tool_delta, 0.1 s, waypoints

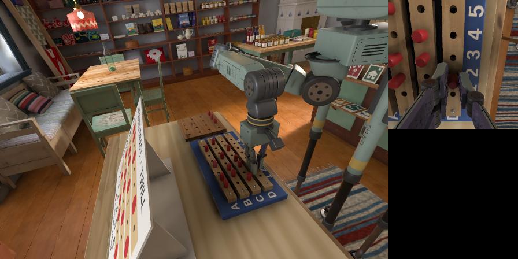R 140 404 406, 0 100 0, 96 0 27, 13. Base. Camera 472, -6 54 84, 99 11 0

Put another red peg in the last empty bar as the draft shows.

R500499498500500500509 B500500500
